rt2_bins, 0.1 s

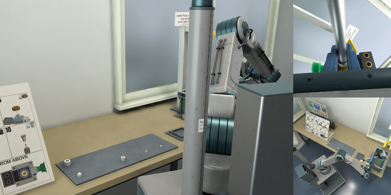R 581 -354 367, 92 34 20, -35 49 80, 15. Base. Camera -665 463 610, 91 -30 -29, -31 -95 1

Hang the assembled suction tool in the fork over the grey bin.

0 129 122 129 114 116 124 255 128 128 128
